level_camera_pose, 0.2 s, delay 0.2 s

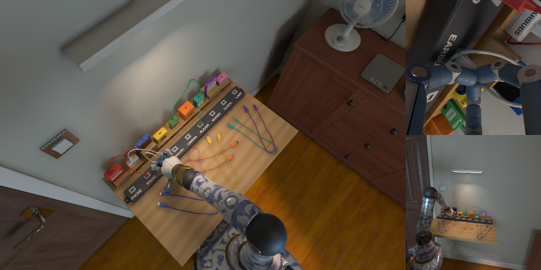R -179 992 298, -58 66 48, -53 -75 39, 0, tips 0 -4 131, 7 6 134, -9 5 134. Base. Camera 1052, 0 92 39, 100 0 0
R455748325442566548447425539000t500500500i500500500m500500500 B500500500

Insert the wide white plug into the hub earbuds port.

R455752325443567547446426540022t500516486i472482469m528483470
